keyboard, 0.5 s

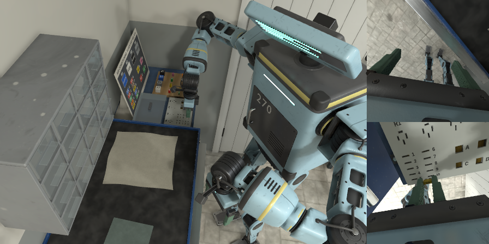R 75 1039 1033, 0 100 0, 11 0 99, 18. L 149 847 434, 0 100 0, -41 0 91, 110. Base. Camera 1098, 3 73 68, 100 -5 0

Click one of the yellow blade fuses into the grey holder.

R> a1 f9 s30 x18
